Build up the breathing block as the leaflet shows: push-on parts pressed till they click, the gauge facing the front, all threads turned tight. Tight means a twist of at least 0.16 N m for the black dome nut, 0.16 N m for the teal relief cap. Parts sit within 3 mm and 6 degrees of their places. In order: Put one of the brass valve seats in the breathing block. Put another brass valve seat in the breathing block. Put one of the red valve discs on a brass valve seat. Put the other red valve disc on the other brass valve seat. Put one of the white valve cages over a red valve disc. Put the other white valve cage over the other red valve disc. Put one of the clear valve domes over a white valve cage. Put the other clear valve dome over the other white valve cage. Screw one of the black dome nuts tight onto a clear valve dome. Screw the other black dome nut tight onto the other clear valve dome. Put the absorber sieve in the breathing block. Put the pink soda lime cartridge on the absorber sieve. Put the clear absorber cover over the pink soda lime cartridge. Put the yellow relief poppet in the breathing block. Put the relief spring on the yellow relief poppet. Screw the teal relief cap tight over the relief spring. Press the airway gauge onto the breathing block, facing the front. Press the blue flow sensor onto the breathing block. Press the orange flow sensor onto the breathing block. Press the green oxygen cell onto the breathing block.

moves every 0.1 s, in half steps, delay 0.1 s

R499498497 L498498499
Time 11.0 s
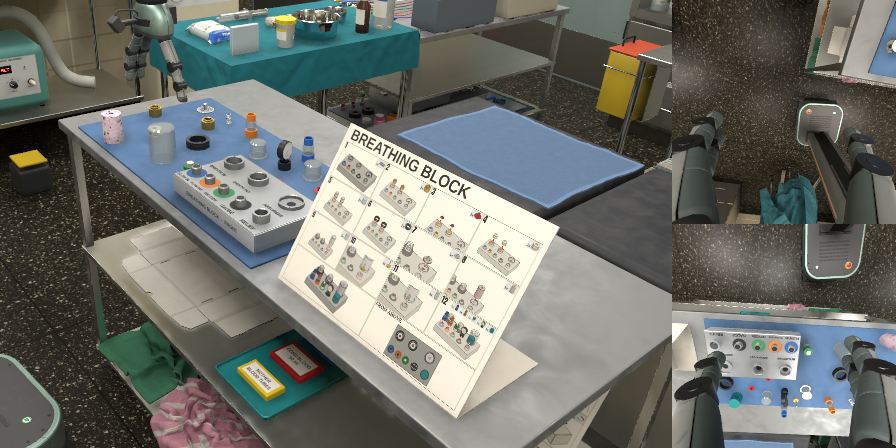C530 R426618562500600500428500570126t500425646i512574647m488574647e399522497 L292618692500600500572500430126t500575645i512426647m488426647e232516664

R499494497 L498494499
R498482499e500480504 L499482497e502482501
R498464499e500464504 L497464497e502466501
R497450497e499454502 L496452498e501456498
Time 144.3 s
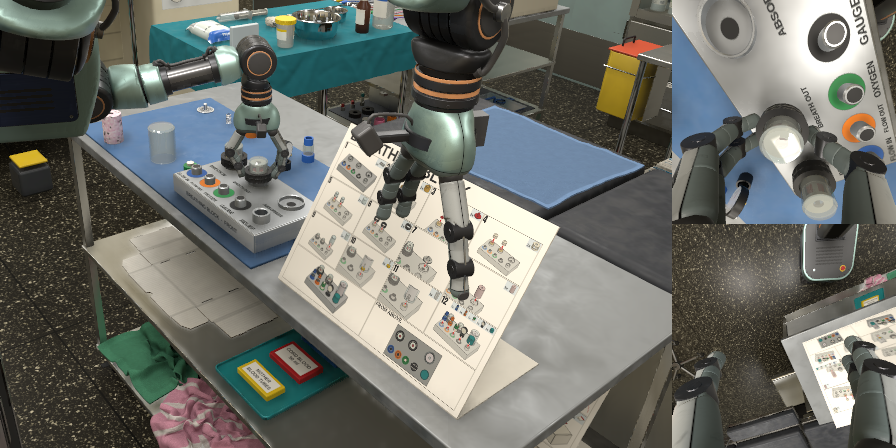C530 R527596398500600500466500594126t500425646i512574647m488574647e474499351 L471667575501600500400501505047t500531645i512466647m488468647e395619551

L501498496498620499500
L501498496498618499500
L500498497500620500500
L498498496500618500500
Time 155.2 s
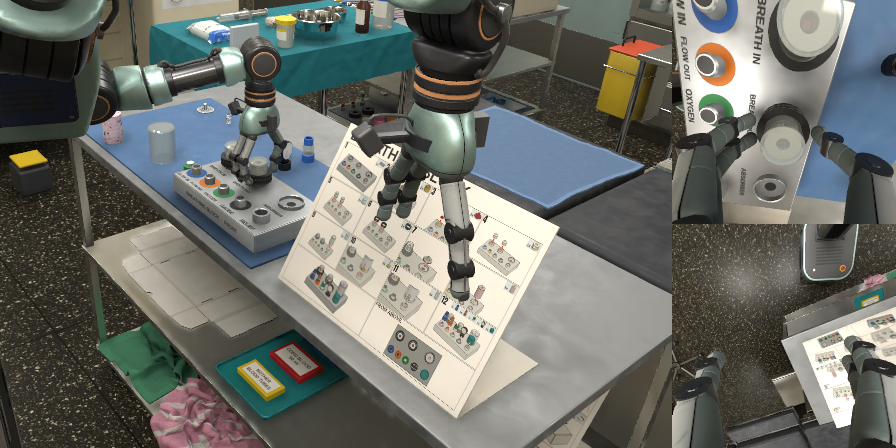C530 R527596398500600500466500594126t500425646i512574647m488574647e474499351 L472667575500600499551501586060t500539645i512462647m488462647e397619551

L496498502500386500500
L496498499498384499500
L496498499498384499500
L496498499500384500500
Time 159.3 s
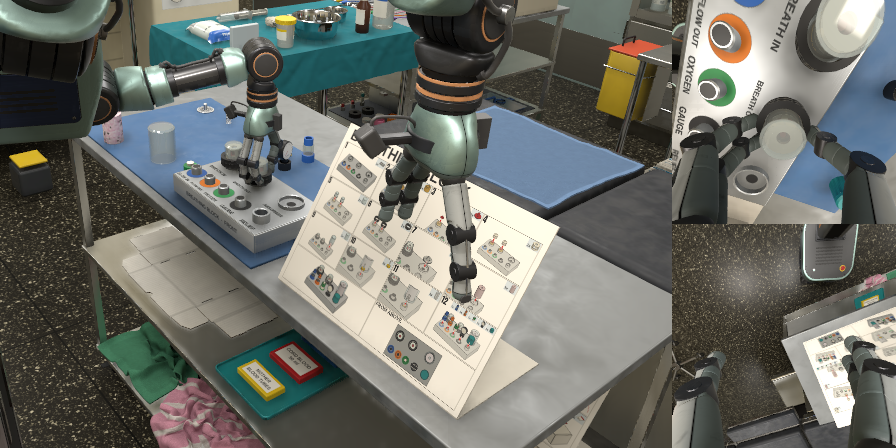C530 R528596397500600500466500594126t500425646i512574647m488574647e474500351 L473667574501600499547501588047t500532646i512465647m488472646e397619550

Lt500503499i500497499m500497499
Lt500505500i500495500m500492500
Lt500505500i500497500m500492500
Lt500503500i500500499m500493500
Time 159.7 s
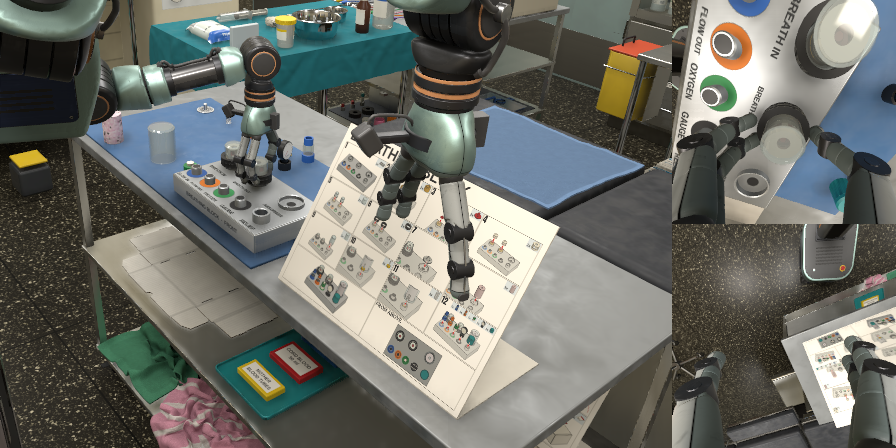C530 R527596398500600500466500594126t500425646i512574647m488574647e474499351 L471667575500600499547501588057t500537645i512461647m488465646e396619551

Lt500501500i500501500m500497500
Li500501500m500499500
L498498499500490500500m500501500
L498498499500474500500
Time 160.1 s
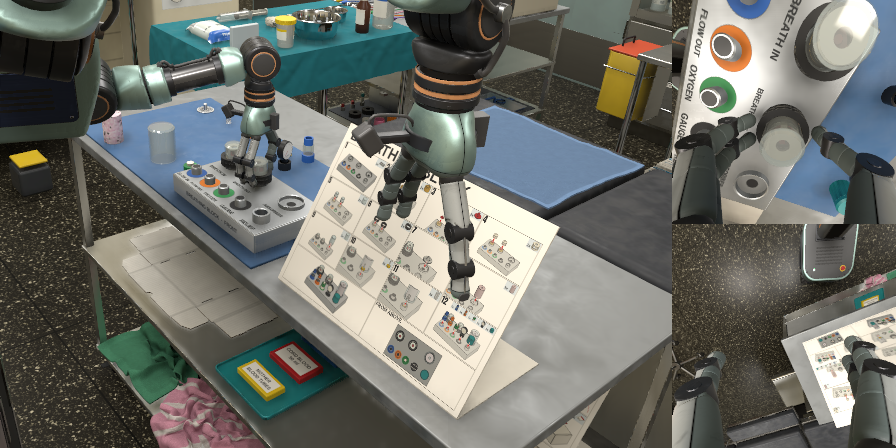C530 R527596398500600500466500594126t500425646i512574647m488574647e474499351 L471667575500600499547501588061t500539645i512462647m488461646e397619551

L497498500498464499500
L497498500498460499500
L497498500500468500500
hold
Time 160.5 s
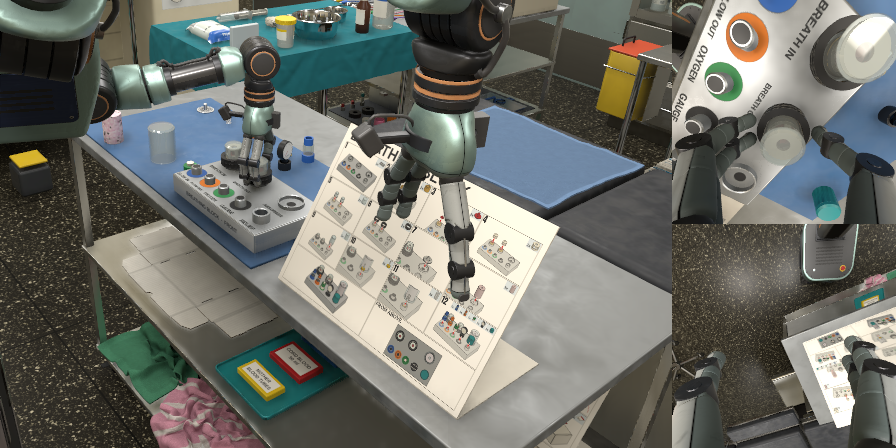C530 R527596398500600500466500594126t500425646i512574647m488574647e474499351 L472667575500600498523501597060t500539645i512462647m488462646e396619551

L497500500500496500500
hold
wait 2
Lt500496500i500504500m500504500
Lt500495500i500505500m500505500
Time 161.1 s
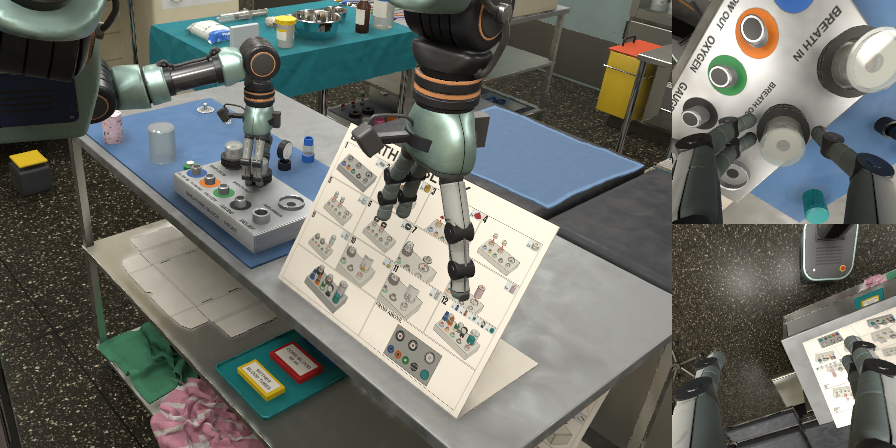C530 R527596398500600500466500594126t500425646i512574647m488574647e474499351 L471668575500600499519501598059t500539645i512462647m488462646e396619551

Lt500495500i500505500m500505500
Lt500495500i500505500m500505500
Lt500495500i500505500m500505500
Lt500501500i500501500m500505500
Lt500496499i500504499m500503499
Lt500486497i500510498m500509498
Lt500477494i500517496m500515496
Lt500476493i500518496m500517496
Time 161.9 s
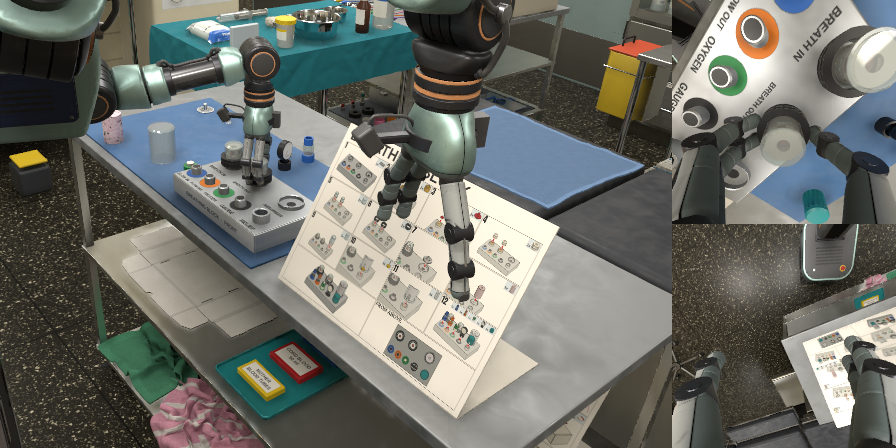C530 R527596398500600500466500594126t500425646i512574647m488574647e474499351 L471668575500600499519501598047t500532645i512468647m488469646e396619551

L498498499500502500500t500476493i500519496m500518496
L497496498500514500500i500520495
L497496498501526498500
L498498499501532498500
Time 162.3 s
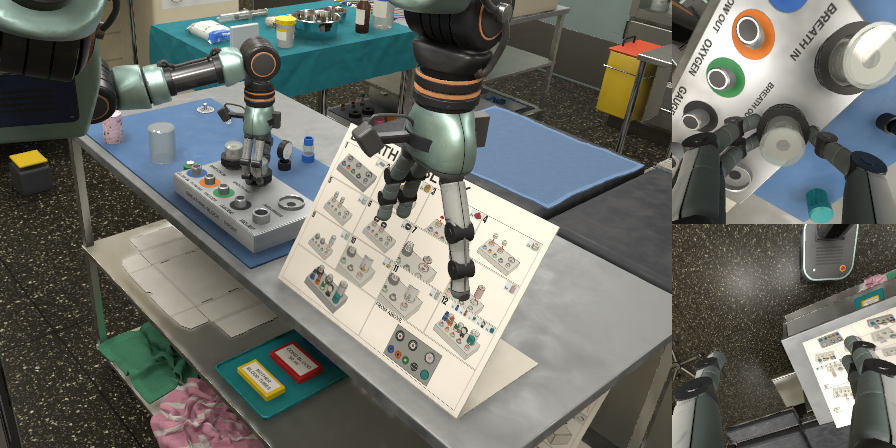C530 R527596398500600500466500594126t500425646i512574647m488574647e474499351 L472668575501600499528501596046t500532645i512468647m488470646e396619551

L496498499500530500500
L494498501500520500500
Lm500514496
L492498501
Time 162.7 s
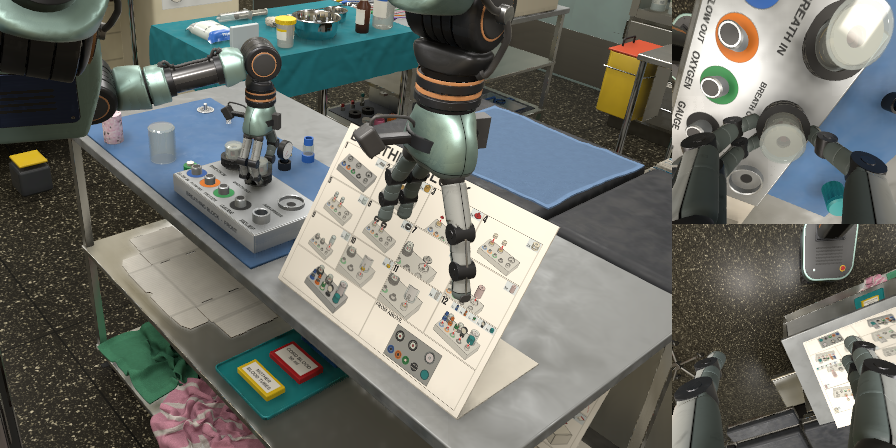C530 R528596397500600500466500594126t500425646i512574647m488574647e474500351 L472668575501600499539501592046t500532645i512467647m488472646e396619551

L492498501500506503500
hold
hold
L492498501500504500500t500482495i500516496m500511497
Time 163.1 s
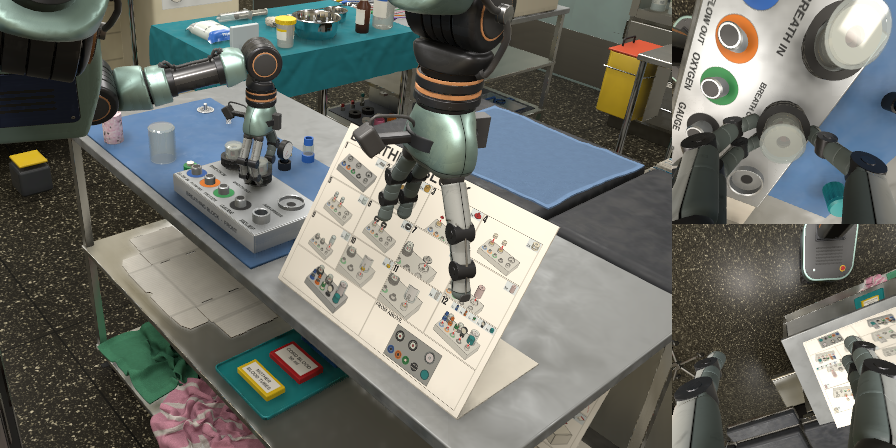C530 R528596398500600500466500594126t500425646i512574647m488574647e474500351 L472668575500600499540501592046t500532645i512467647m488471646e397619550

Lt500494499i500506499m500504499
Lt500501500i500499500m500499500
Lt500502500i500498500m500498500
Lt500503500i500497500m500497500
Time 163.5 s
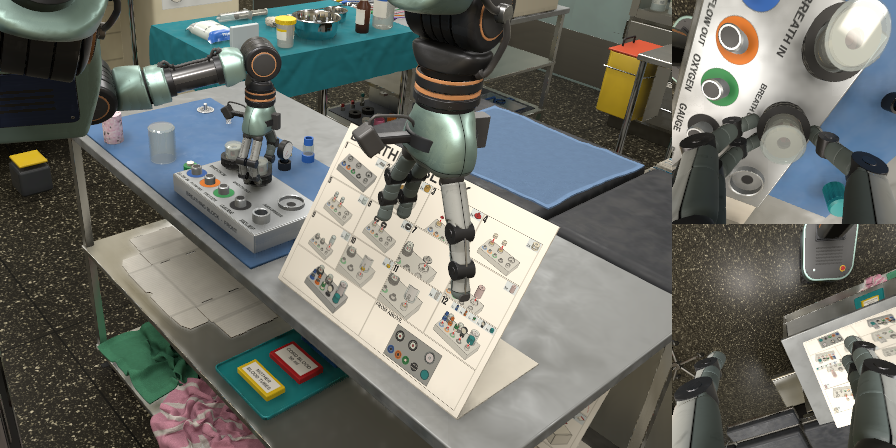C530 R527596398500600500466500594126t500425646i512574647m488574647e474500351 L472667575500600499541501591051t500535645i512465647m488469646e396619551

Lt500503500i500496500m500497500
Lt500506500i500496500m500491500
Lt500504500m500491500
Lm500494500
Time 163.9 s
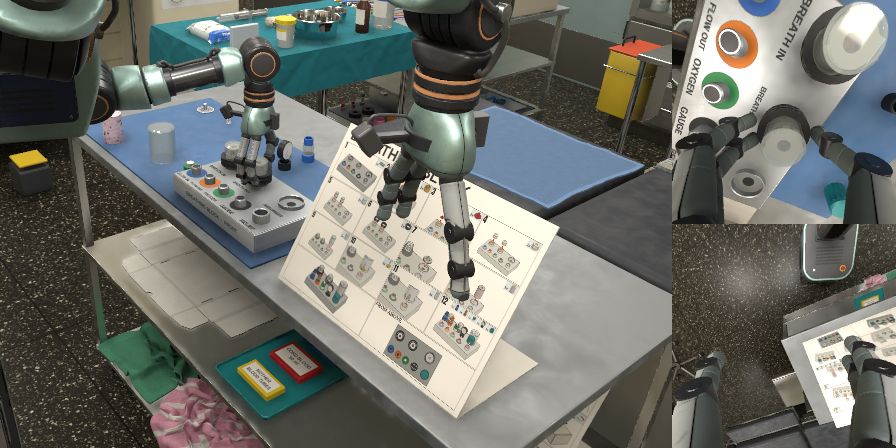C530 R527596398500600500466500594126t500425646i512574647m488574647e474499351 L471668575500600499541501591061t500540645i512461647m488462646e396619551

Lm500499500
L498494499
L498472499501498498500
L497446500
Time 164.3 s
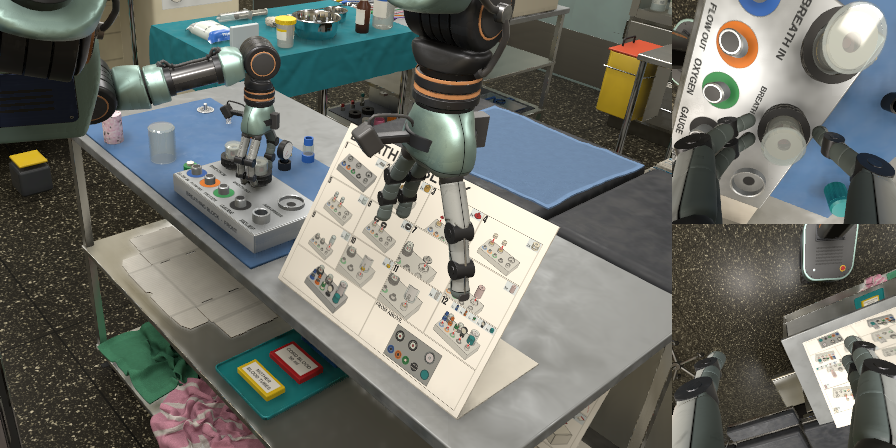C530 R527596398500600500466500594126t500425646i512574647m488574647e474499351 L471665575500600499541500591062t500540645i512461647m488460646e396619551

L497434500501498498500
L497438500
L497462500
L498486499
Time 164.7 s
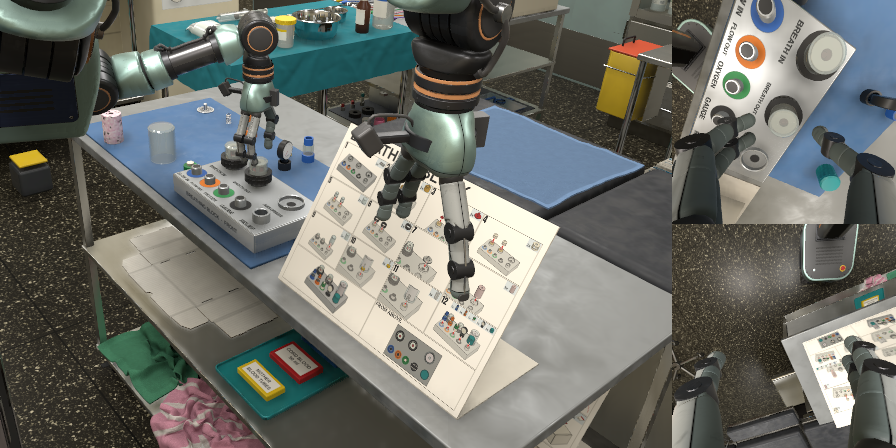C530 R527596398500600500466500594126t500425646i512574647m488574647e474499351 L471654575501600500540500592062t500540645i512461647m488460646e396616556

hold
hold
B499501500
B498506500
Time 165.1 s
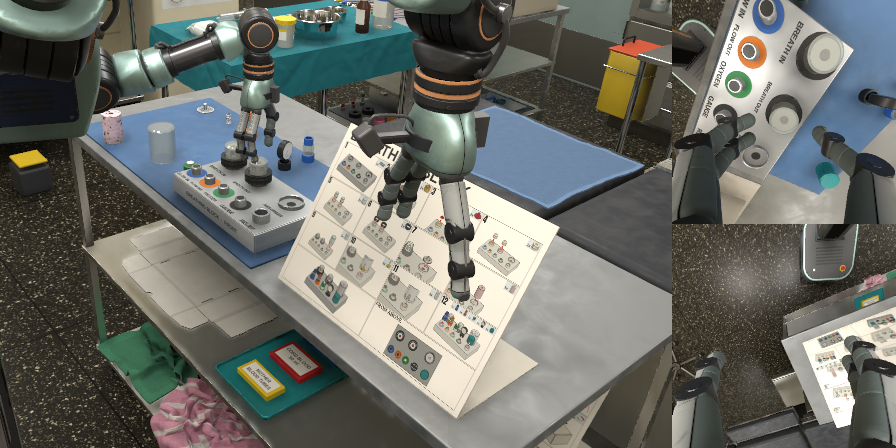C530 R527596398500600500466500594126t500425646i512574647m488574647e474499351 L471654575501600500540500592062t500540645i512461647m488460646e396616556

L497500500 B496515500
L495500504500500500500 B493525500
B490536500
B488544499
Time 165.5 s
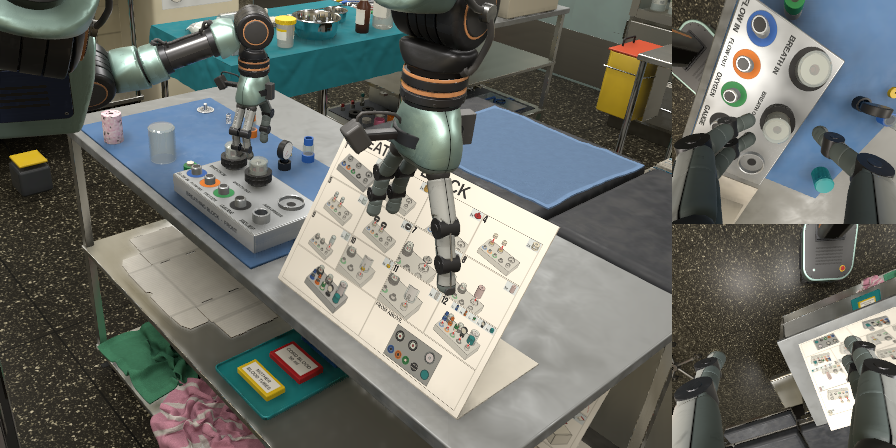C530 R524596403499600500466499594126t500425646i512574647m488574647e471499356 L468654580500600500540499592062t500540645i512461647m488460646e393616561

B486552499
B484559499
B483563500
B483564500
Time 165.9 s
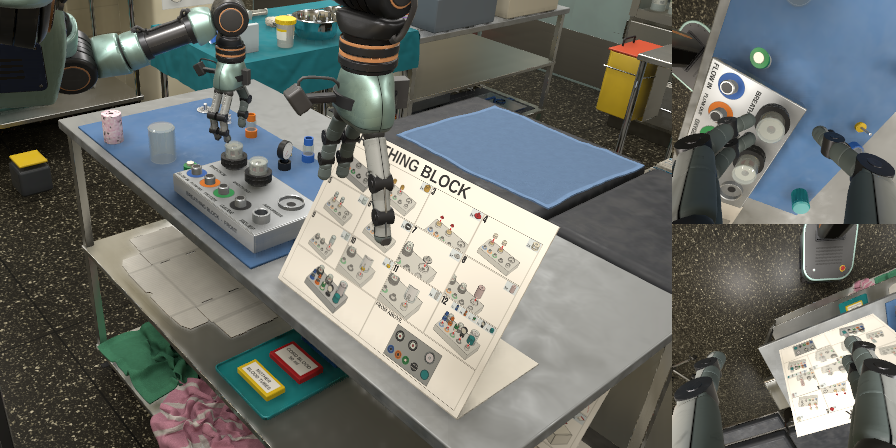C530 R507596426500600500466500594126t500425646i512574647m488574647e454499380 L451654603501600500540500592062t500540645i512461647m488460646e377616584

B482567500
B482566499
B483563499
B484559499
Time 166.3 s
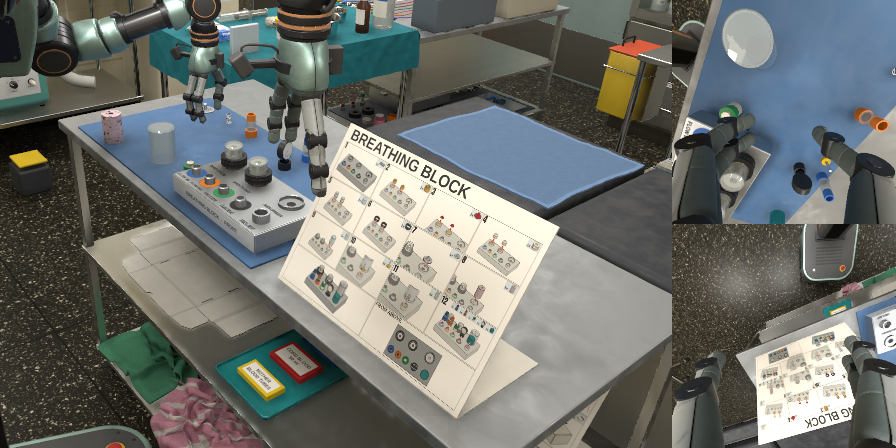C530 R490596450500600500467500594126t500425646i512574647m488574647e437499404 L435654628501600500540500591062t500540645i512461647m488460646e360616608

B486552500
B487545500
B490538500
B493528499
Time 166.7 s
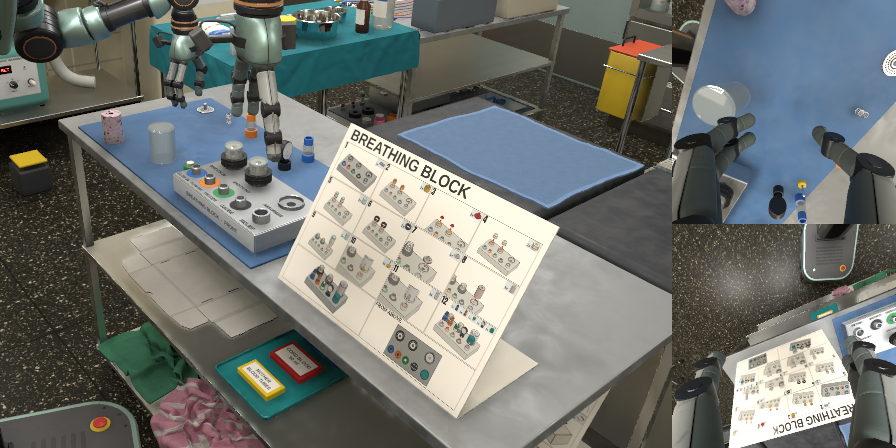C530 R478595467500600500467500594126t500425646i512574647m488574647e425499421 L423654645501600500541500591062t500540645i512461647m488460646e349616625

B495518500
hold
hold
hold
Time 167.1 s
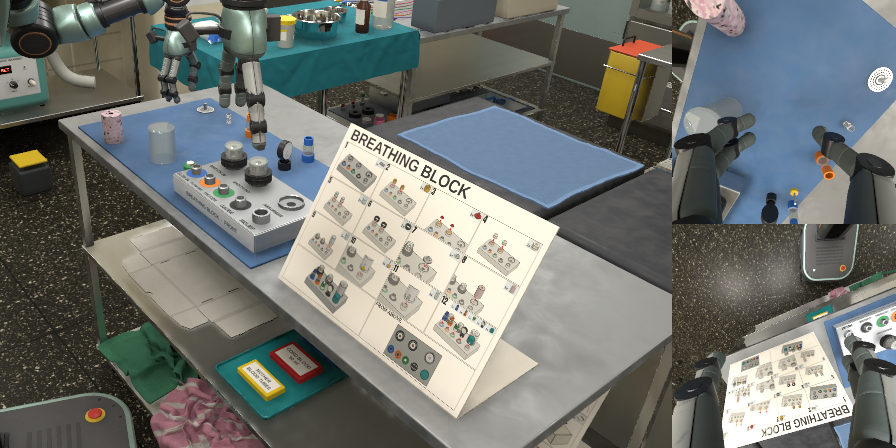C530 R475595471500600500467500594126t500425646i512574647m488574647e423500424 L420654649501600500541500591062t500540645i512461647m488460646e346616629

hold
hold
hold
L495500504
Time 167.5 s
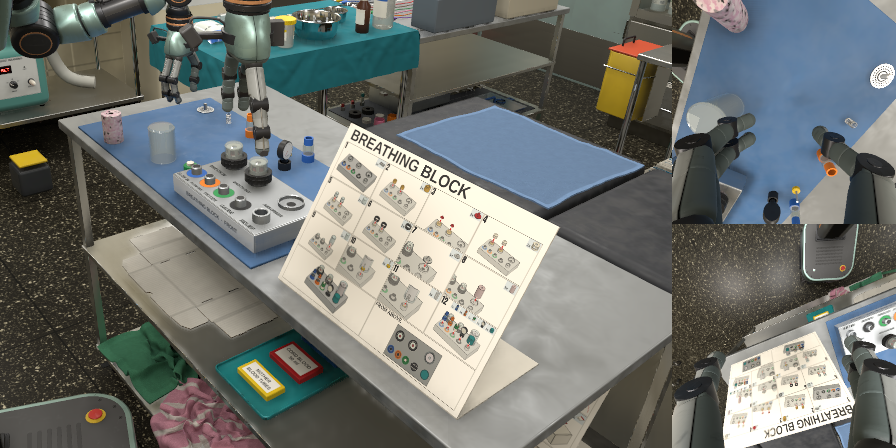C530 R476596470500600500467500594126t500425646i512574647m488574647e423499424 L421654648501600500541500591062t500540645i512461647m488460646e346616629

hold
hold
hold
L502504526t500492500i500508500m500508500
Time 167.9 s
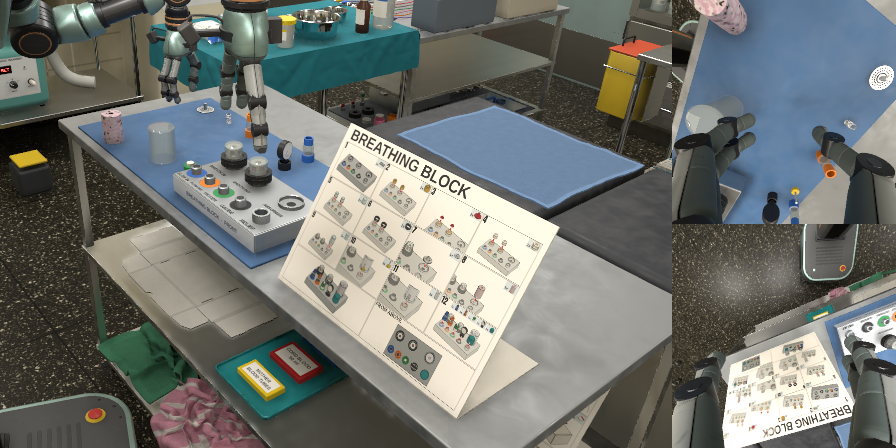C530 R476596470500600500467500594126t500425646i512574647m488574647e423499424 L421654648501600500541500591062t500540645i512461647m488460646e346616629

L504512557t500488500i500512500m500512500
L508518583t500488500i500512500m500512500
L511522596500500500500t500489500i500512500m500512500
L511524600t500495499i500504499m500504499
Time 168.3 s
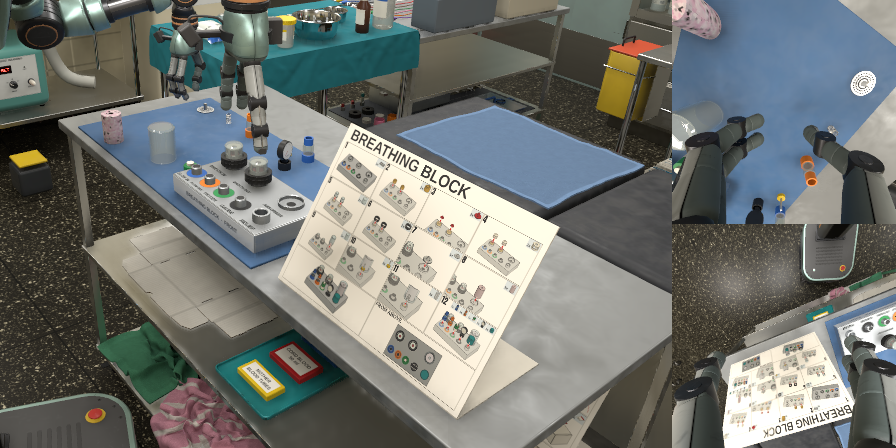C530 R476596470500600500467500594126t500425646i512574647m488574647e423499424 L423658664500600500541500591037t500527646i512473647m488473647e349611636

L510524597t500481494i500515496m500515496
L510528597t500497499i500502499m500502499
L511532596t500486495i500512497m500511497
L511540586t500507503i500497502m500497502
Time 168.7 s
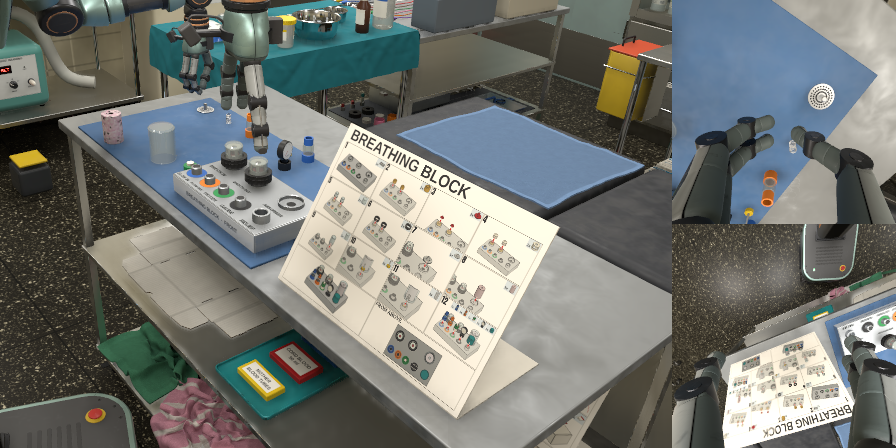C530 R476596470500600500467500594126t500425646i512574647m488574647e423500424 L426664685500600499540501591018t500517643i512482645m488481644e359606642

L509546575t500506503
L505546545i500494502
L501540520
L498522503
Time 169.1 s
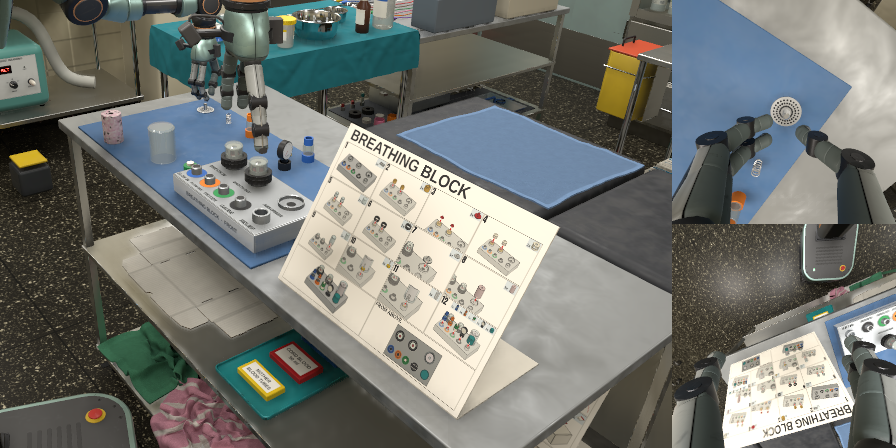C530 R476596471500600500467500594126t500425646i512574647m488574647e423500424 L427674696500600499540501591026t500522646i512479646m488479646e369601643

L498506499
L498498499502500501500
hold
hold
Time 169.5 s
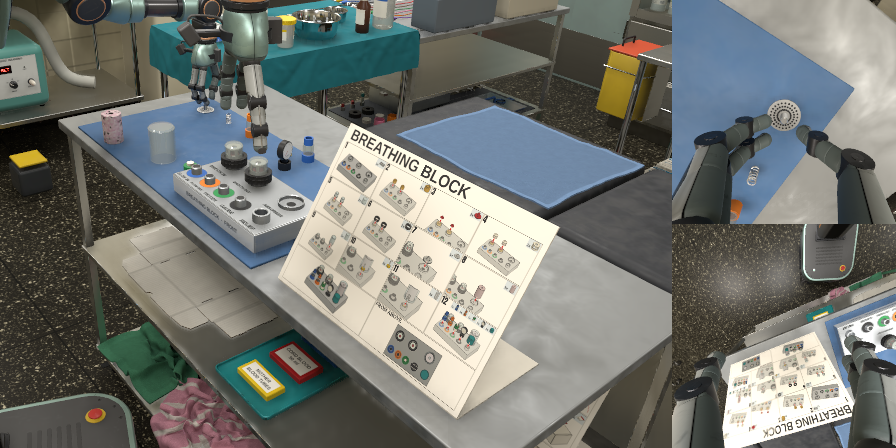C530 R476596470500600500467500594126t500425646i512574647m488574647e423500424 L427675696500600500541500591026t500522646i512479646m488479646e370600643

L498510499t500496500i500504500m500504500
L497522498t500495500
L497524498t500495500i500504500m500504500
L497518498t500495500i500504500m500504500
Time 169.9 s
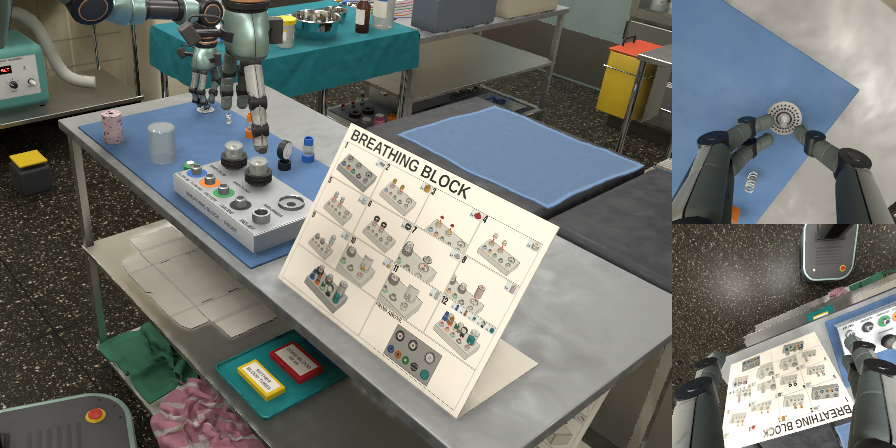C530 R476596470500600500467500594126t500425646i512574647m488574647e423500424 L427679696500600500541500591019t500518646i512482646m488482646e372600642

Lt500495500i500504500m500504500
Lt500495500i500504500m500504500
Lt500495500i500504500m500505500
Lt500495500i500504500m500505500
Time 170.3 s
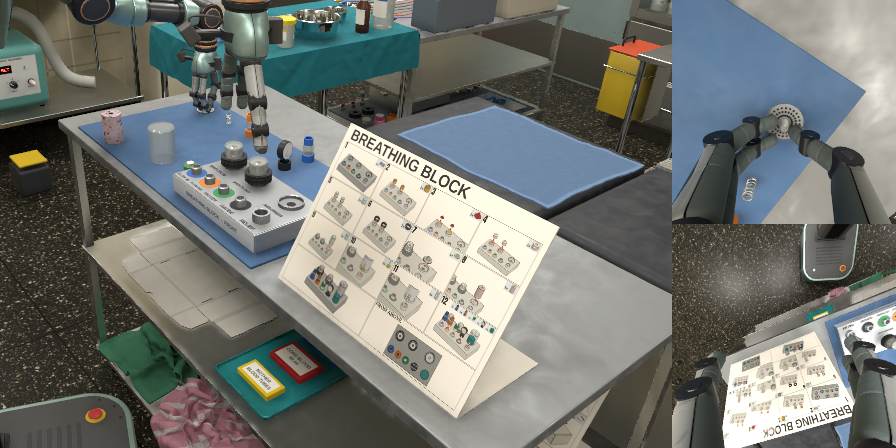C530 R476596470500600500467500594126t500425646i512574647m488574647e423500424 L427680696500600500541500591010t500513646i512486646m488486646e372600642

Lt500495500i500504500m500505500
Lt500495500i500505500m500505500
Lt500500499i500499500m500505500
Li500500499m500505500
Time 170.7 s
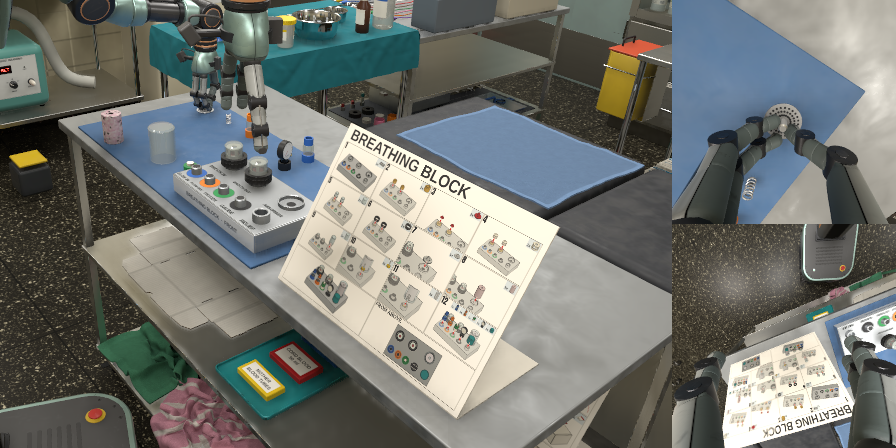C530 R476596470500600500467500594126t500425646i512574647m488574647e423500424 L427680696500600500541500591002t500509646i512488647m488493647e372600642

L498494499t500495498i500504498m500501499
L498468499t500491497i500507498m500502498
L498434499500500497500t500489496i500508497m500503497
L496406499t500492497i500509497
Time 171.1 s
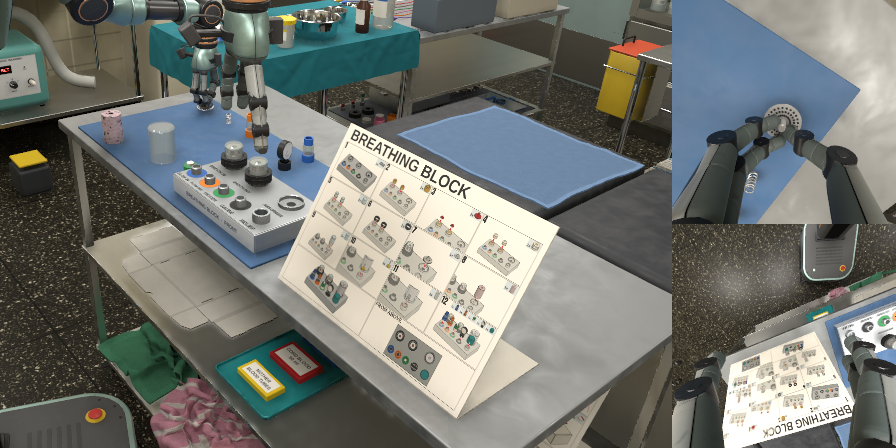C530 R476596471500600500467500594126t500425646i512574647m488574647e423500424 L427674696500600500541500591000t500506645i512487647m488496645e369601643

L496392499m500502499
L497402498i500510496
L498422499
L498456499
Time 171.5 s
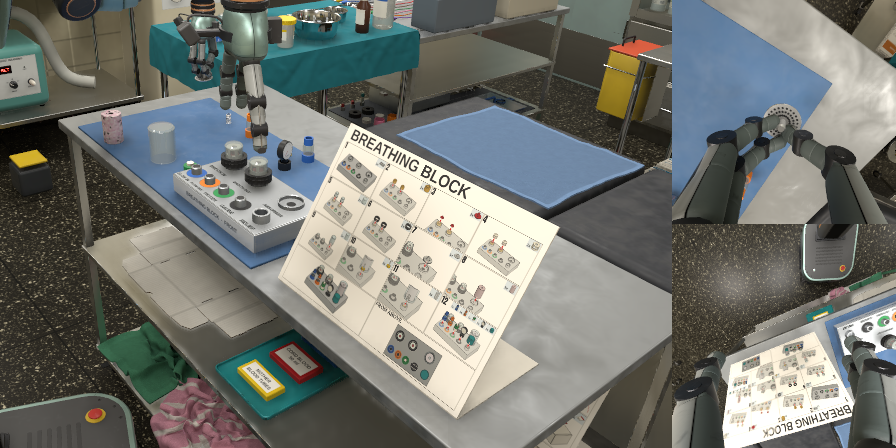C530 R476596470500600500467500594126t500425646i512574647m488574647e423500424 L427654696501600500541499591000t500506645i512487647m488496644e363599647

hold
hold
hold
hold
B499495500
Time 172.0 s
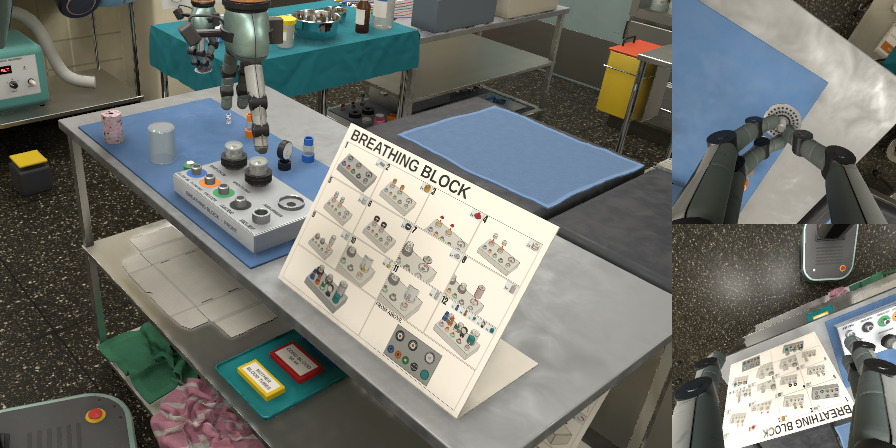C530 R476596471500600500467500594126t500425646i512574647m488574647e423500424 L427652696501600500541500591000t500506645i512488647m488496644e363598647

B498486500
B497474500
B497464500
B496455500
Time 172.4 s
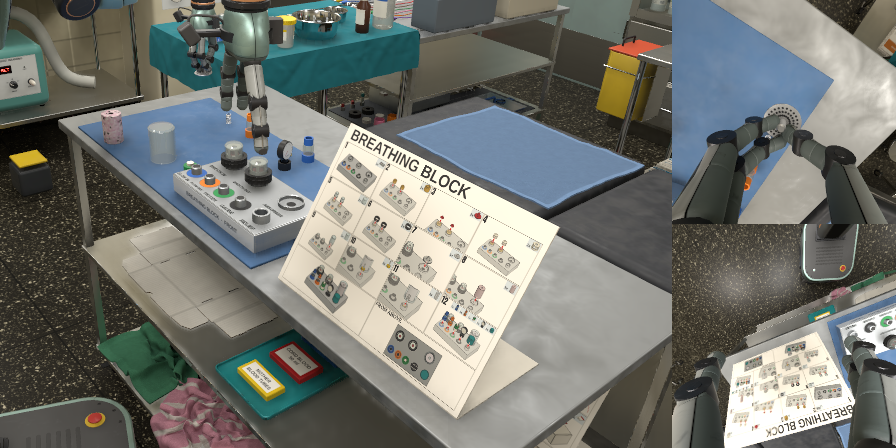C530 R477595465500600499467501594126t500425646i512574647m488574647e425500414 L428653690501600499541500591000t500506645i512488647m488496644e365599638

B494448500
L498496496502500501500 B493441499
B493437499
B493433500
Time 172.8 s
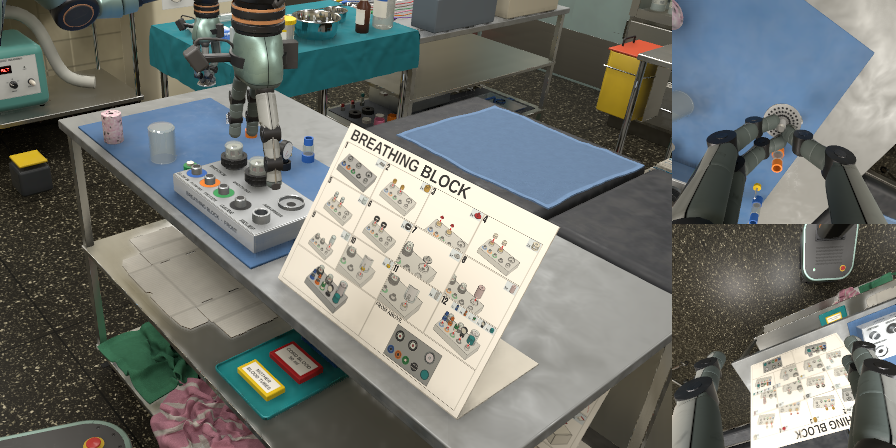C530 R483596441500600500467500594126t500425646i512574647m488574647e430500391 L434653666500600500541500591000t500506645i512488647m488496644e371599614

L499496497 B493432500
B493432500
B493432499
B493436500
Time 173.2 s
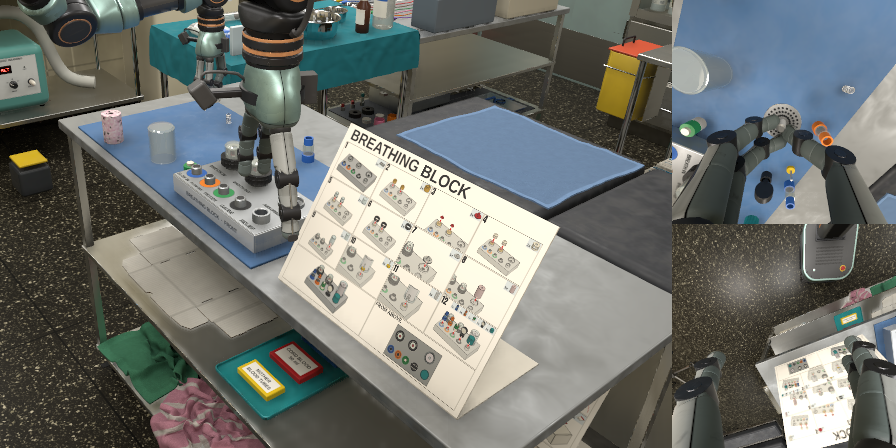C530 R489596416500600500467500594126t500425646i512574647m488574647e435499370 L440653641500600500541500591000t500506645i512488647m488496644e377598593

B493442499
B494446500
B495454500
B496463500
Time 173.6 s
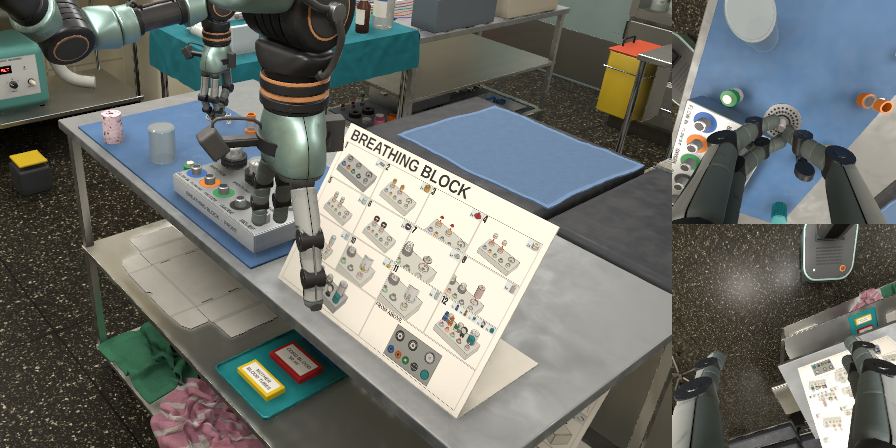C530 R495596387500600500467500594126t500425646i512574647m488574647e442500340 L447652613500600501541499591000t500506645i512488647m488496644e384599563

B497472499
B498482500
hold
hold
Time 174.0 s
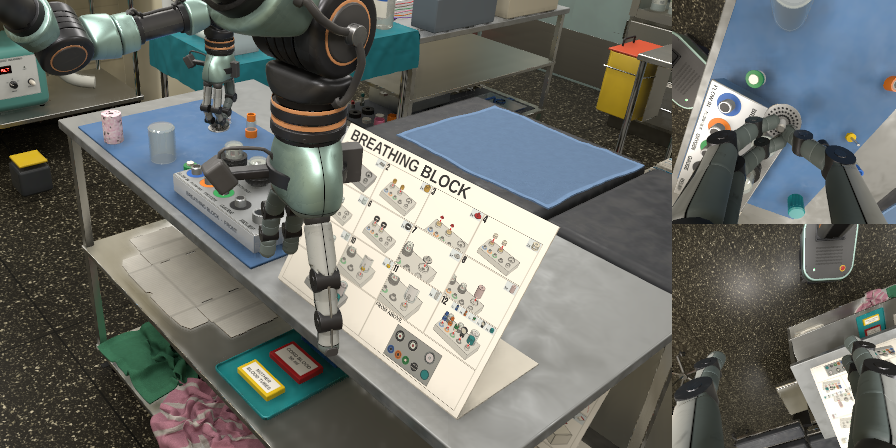C530 R498596376500600500467500594126t500425646i512574647m488574647e444499332 L449652602500600501541499591000t500506645i512488647m488496644e386598555

hold
L514500483 B500499500
L535496453
L552494429500500500500t500494498i500511496
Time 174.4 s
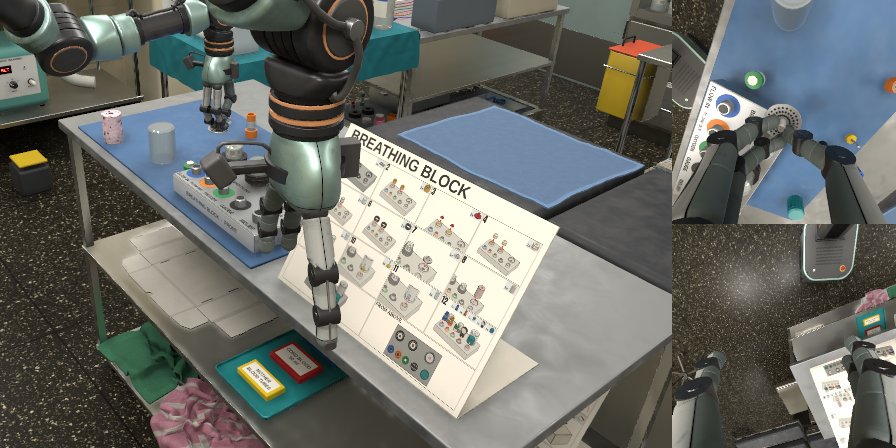C530 R497595379500600499467500594126t500425646i512574647m488574647e444500332 L451653601500600500541500591000t500506645i512488647m488496644e388600553

L560494420
L562496421
L562498424
L558498426
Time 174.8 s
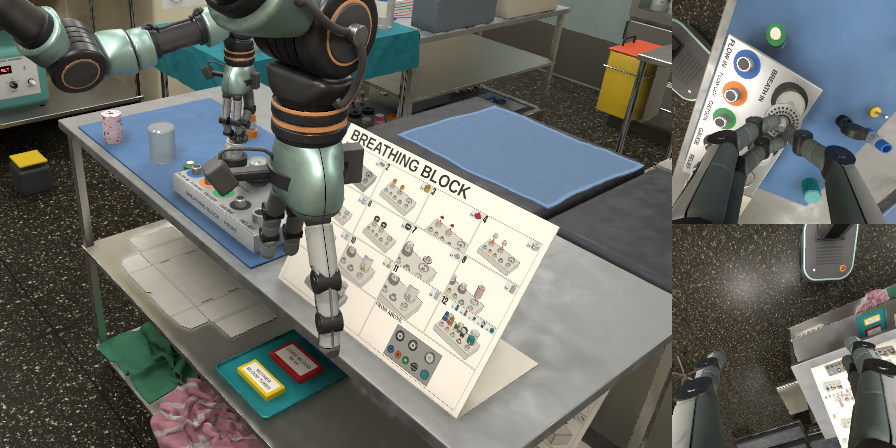C530 R498596377500600500467500594126t500425646i512574647m488574647e444500331 L464652585500600500541500591000t500507646i512488647m488496644e397604543

L561498423
L562496421
L563498420
L561502423
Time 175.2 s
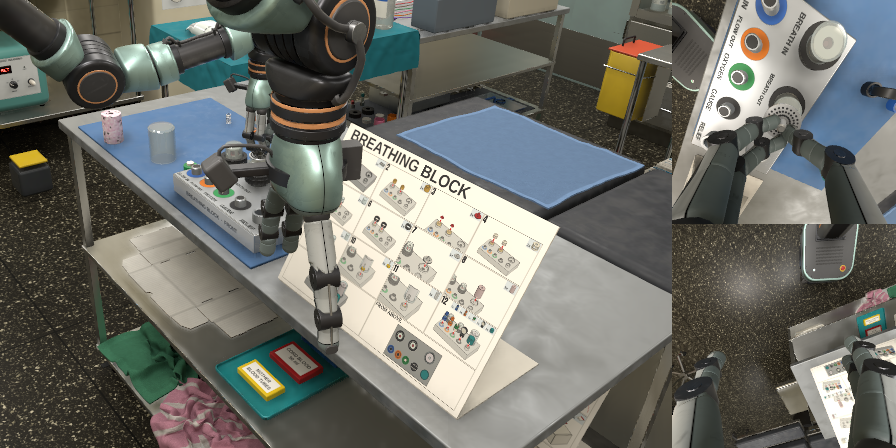C530 R497596377500600500467500594126t500425646i512574647m488574647e444500331 L477652569500600500541500591000t500507646i512488647m488496644e408605532

L560510424
L544532443
L528552463
L511556481
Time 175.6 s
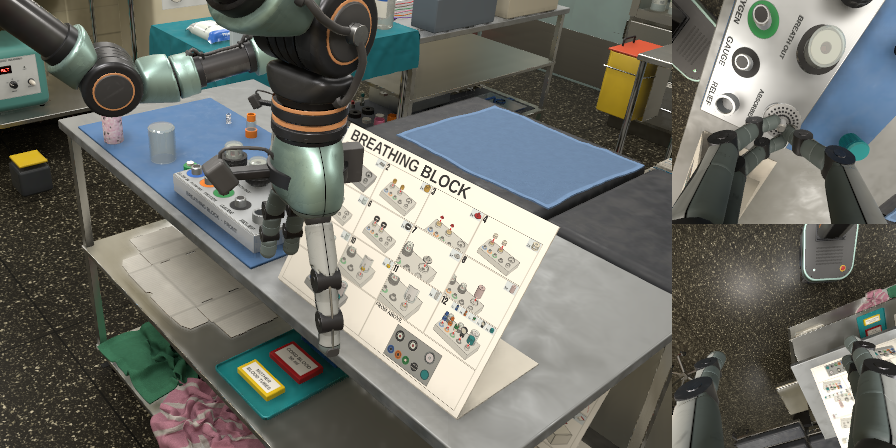C530 R498596377500600500467500594126t500425646i512574647m488574647e444500331 L489657555500600500541500591000t500507646i512488647m488496644e416604523

L502542494
L497522501
hold
hold
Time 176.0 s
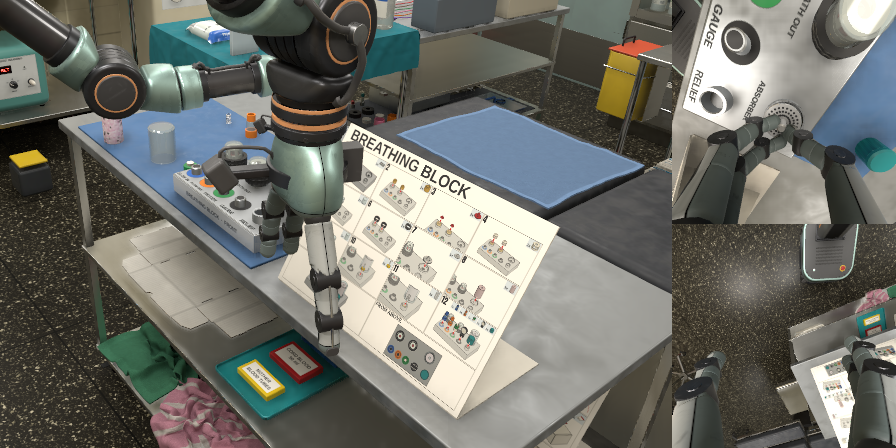C530 R497596377500600500467500594126t500425646i512574647m488574647e444500331 L490665553500600500541500591000t500507646i512488647m488496644e416604522

L497498501
L499498502499500502500
L503502502499500509500
L506504502500500514500
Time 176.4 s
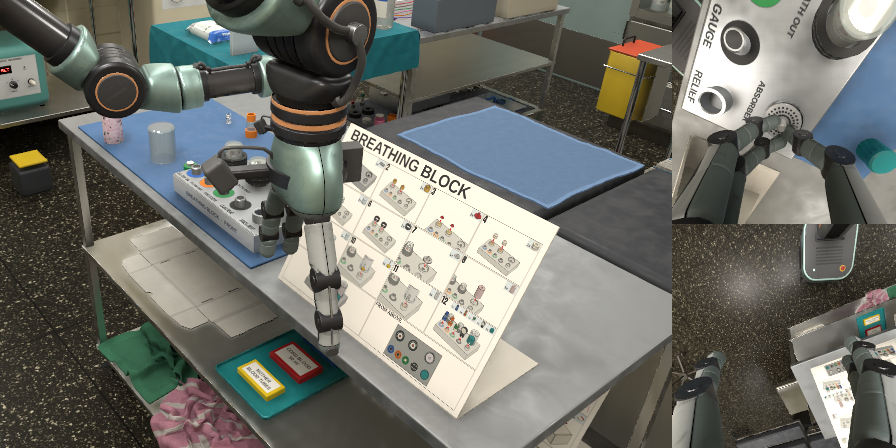C530 R497596377500600500467500594126t500425646i512574647m488574647e444500331 L490665553498600499541502591000t500507646i512488647m488496644e419602523

L504508498499500512500
L500510500
L497508501
L496504499
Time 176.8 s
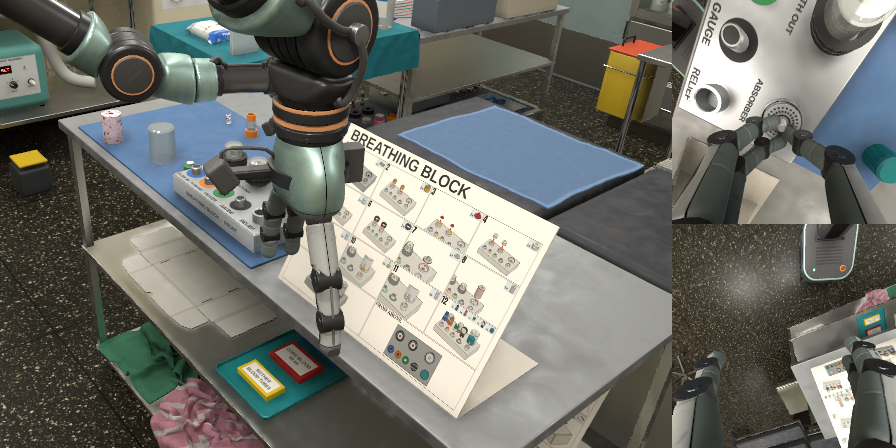C530 R498596377500600500467500594126t500425646i512574647m488574647e444500331 L491668553492600499541504591000t500507646i512488647m488496644e423597523

L496504499
L498506499t500495498i500510496m500501500
hold
hold
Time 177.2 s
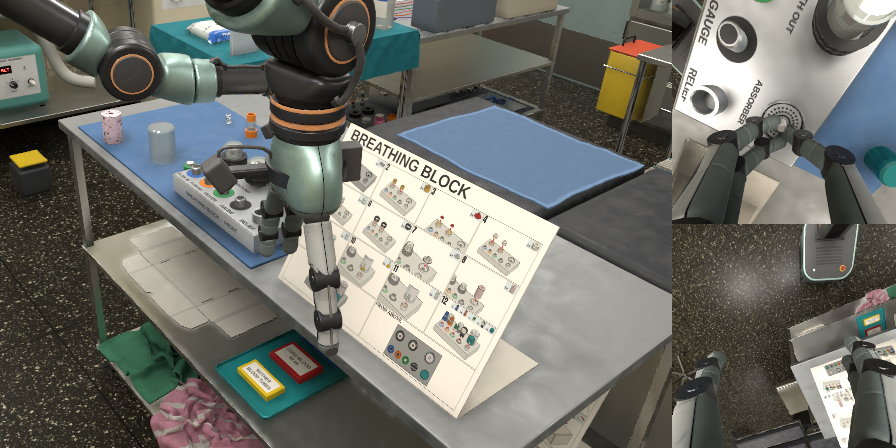C530 R497596377500600500467500594126t500425646i512574647m488574647e444500331 L491669553492600499541504591000t500507646i512488647m488496645e423596523

Lt500494497i500511495m500502499
hold
Lt500495498i500508497
Lt500498499i500503499m500501500
Lt500501500i500499500m500499500
